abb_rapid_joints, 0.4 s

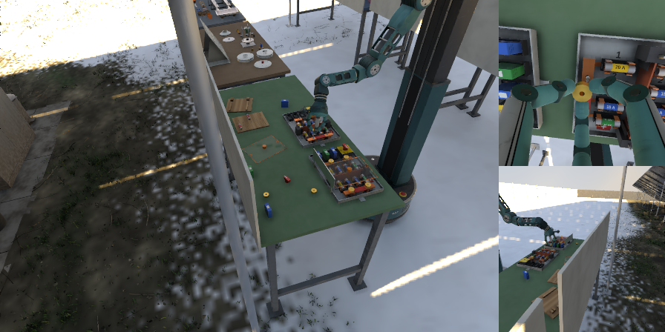R joints -6 28 66 41 -67 111, 592 129 947, 14 8 -99, -41 -90 -13, 21, tips 0 -19 151, 16 9 152, -16 9 151. Torso joints 834. Base. Camera 1142 1261 1890, -11 -72 -69, -97 24 -9
MoveAbsJ [-5.7,27.7,66.1,40.9,-67.4,111.3], vmax, fine, tool0;
g_MoveTo 20.8;
Set_thumb [0.0,-18.5,151.2];
Set_index [16.3,9.4,151.6];
Set_middle [-16.2,9.4,151.1];
Set_torso [834.4];
Set_base [0.0,0.0,0.0];

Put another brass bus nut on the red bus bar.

MoveAbsJ [-2.8,32.7,55.9,47.7,-90.5,81.2], vmax, fine, tool0;
g_MoveTo 5.8;
Set_thumb [0.0,-8.5,147.2];
Set_index [3.3,0.4,144.6];
Set_middle [-4.2,2.4,145.1];
